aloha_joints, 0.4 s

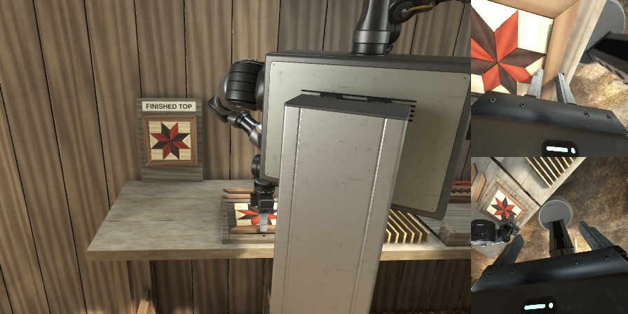R joints 131 0 -88 121 -68 36 -142, 317 12 453, 0 0 -100, 0 -100 0, 110. L joints 71 40 -127 136 -62 -45 -60, 246 276 46, 0 0 -100, -86 -51 0, 26. Torso joints 862. Base. Camera -673 -91 654, 83 43 -35, 46 -89 2
[1.234, 0.692, -2.214, 2.367, -1.081, -0.778, -1.041, 0.24, 2.283, 0.006, -1.528, 2.105, -1.191, 0.621, -2.474, 1.00, 0.862, 0.000, 0.000, 0.000]

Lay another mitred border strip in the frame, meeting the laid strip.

[1.224, 0.694, -2.211, 2.357, -1.075, -0.781, -1.055, 0.38, 2.283, 0.006, -1.528, 2.105, -1.191, 0.621, -2.474, 1.00, 0.862, 0.000, 0.000, 0.000]
